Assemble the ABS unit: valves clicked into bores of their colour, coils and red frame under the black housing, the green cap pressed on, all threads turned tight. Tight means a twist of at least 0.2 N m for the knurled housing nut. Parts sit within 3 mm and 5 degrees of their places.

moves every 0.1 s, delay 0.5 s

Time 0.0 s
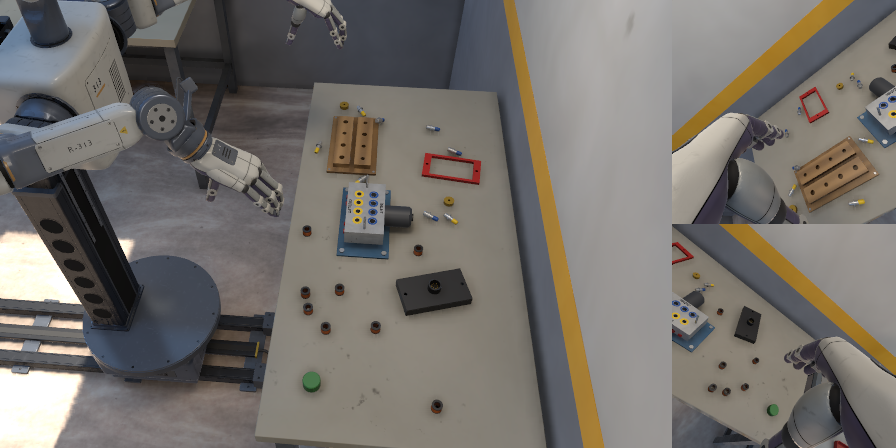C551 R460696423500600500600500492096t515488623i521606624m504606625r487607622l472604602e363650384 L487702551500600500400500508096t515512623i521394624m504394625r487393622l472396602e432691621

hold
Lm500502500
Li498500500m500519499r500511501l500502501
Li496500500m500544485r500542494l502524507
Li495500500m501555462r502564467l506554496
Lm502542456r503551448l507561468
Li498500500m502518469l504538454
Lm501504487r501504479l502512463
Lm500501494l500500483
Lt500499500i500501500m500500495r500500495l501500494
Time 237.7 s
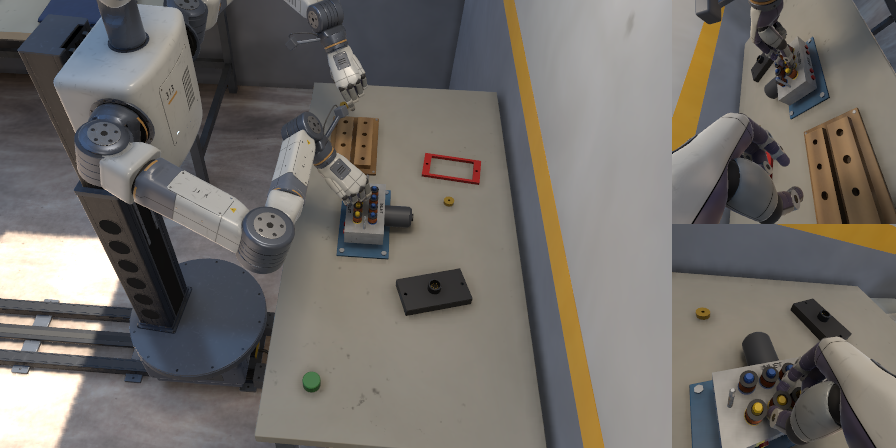C551 R514769491523595520571497430007t515531624i516562625m506545563r489543556l478542551e467719418 L508752558525597507473500596014t515474624i515433626m506457574r490459566l479461559e441700642

R500493500t500499500i500501500
R500487500t500497500i500503500
R500481500499500501500t500496500i500504500
R500479501498500503500e506484504
R501475501495500505500i500503500m500500502r500499502l500499502
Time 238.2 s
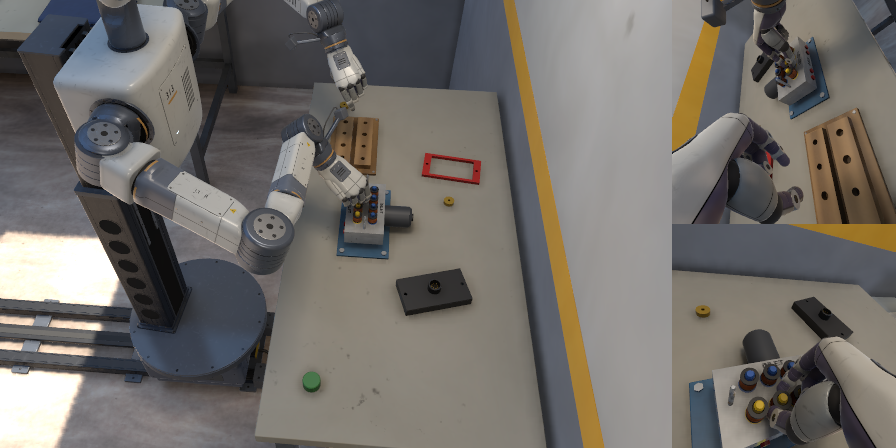C551 R514770491523595520571498430007t515531624i515562625m506545563r489543556l478542551e467720418 L508752558525597507473500596014t515474624i515433626m506457574r490459566l479461559e441700642

R502474501494500507500m500499507r500499504
R501482501m500498508r501497505l501498505
R501492501498500503500m500499506r500499506l501497504
R500500500m500500505l501499505
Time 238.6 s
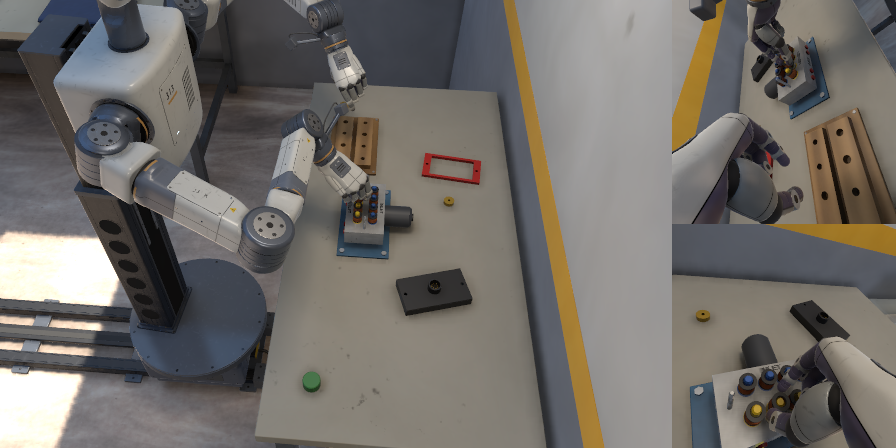C551 R514765490523595520571498430012t515528624i515565625m506545563r489543556l478542551e468718418 L508752558525597507473500596014t515474624i515433626m506457574r490459566l479461559e441700642

Rm500500502r500501503l501499504
Rm500500502r500500502l500500502
Rm500501501r500500502l500500502
Rl500500501 B500500499
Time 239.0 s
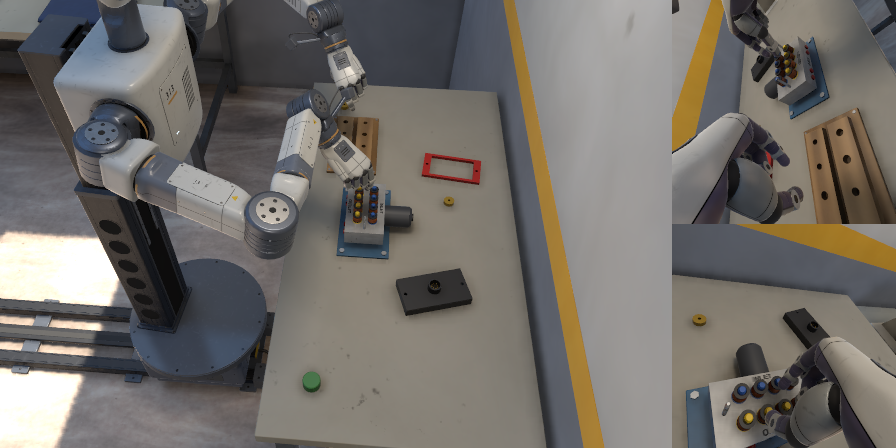C551 R514756491516598514571499430014t515526624i515568626m507543569r490541559l478541553e470711421 L508752558525597507473500596014t515474624i515433626m506457574r490459566l479461559e441700642

Rr500500501 B500500490
B500500474
B500500455
R500500498 B500500441
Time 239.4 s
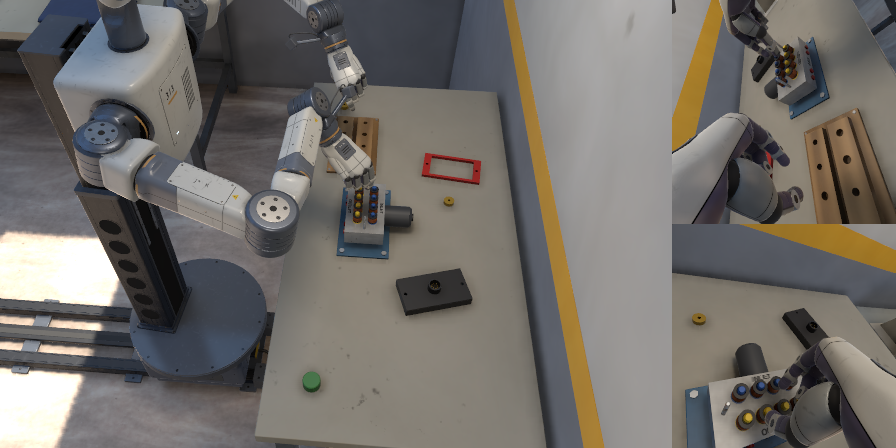C551 R514756491515598513571499430014t515526624i515568626m507543573r490540565l479539559e471711421 L508752558525597507473500596014t515474624i515433626m506457574r490459566l479461559e441700642

B500500434
B500500435
B500500442
B500500456
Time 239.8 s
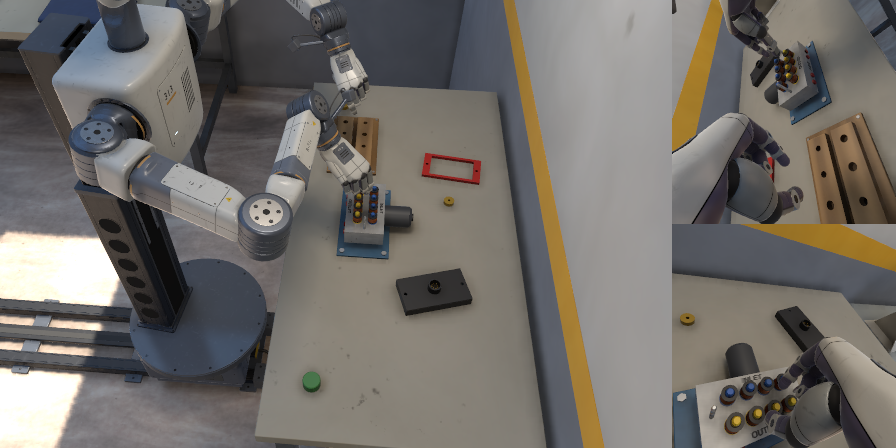C551 R513756485515598512568499427015t515526624i515568626m507544574r490540566l478539560e468711419 L511752552525597506478500597014t515474624i515433626m506457574r490459566l479461559e445700640

R500500501 B500500473
hold
hold
hold
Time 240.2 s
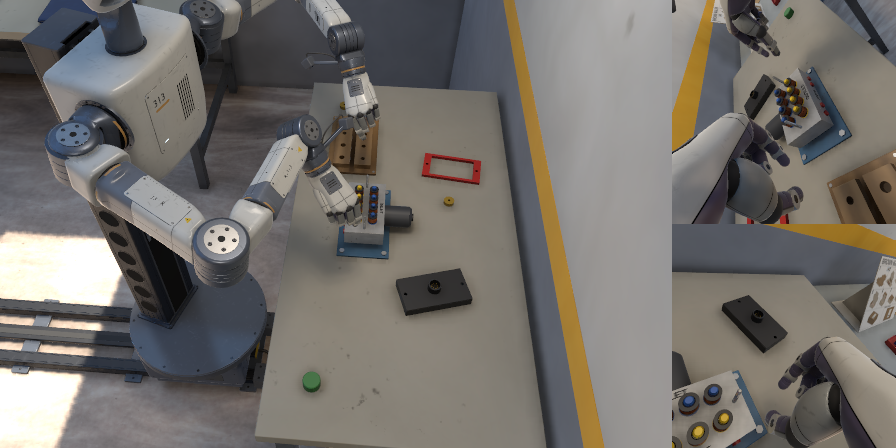C551 R506756461517598510554499416015t515526624i515568626m507544574r490540566l478539560e450711405 L516752528526597501496500600014t515474624i515433626m506457574r490459566l479461559e468700627

hold
hold
R499499488499497501500 L513505502500495502500t500504500i500495500
R498498476497494503500 L526510505499490505500t500516500i500483500
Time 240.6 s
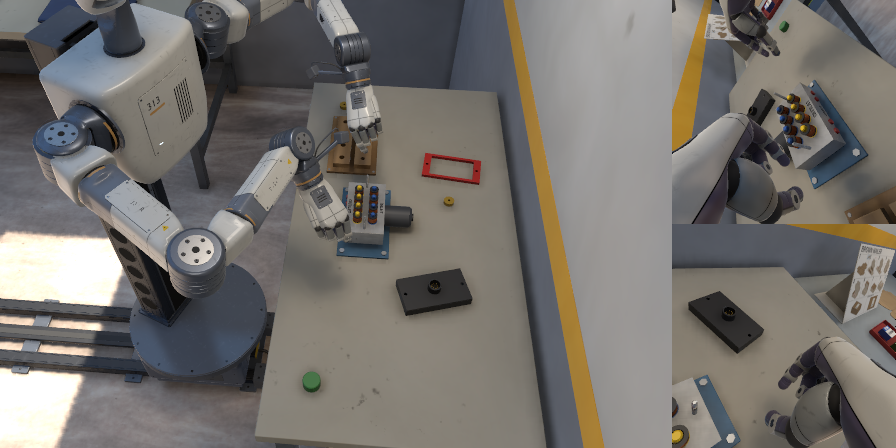C551 R502756453518598509548499412015t515526624i515568626m507544574r490540566l478539560e441711400 L517752519526597500502500600014t515474624i515433626m506457574r490459566l479461559e478700619

R497498462495491505500 L540515508498486507500t500527500i500472500
R496498454494489506500 L546518509498484508500t500531500i500470499
R495497448493488507500e469483468 L550519510498482508500t500522499
R494496448493487507500e467484470 L550519509498482508500i500491498
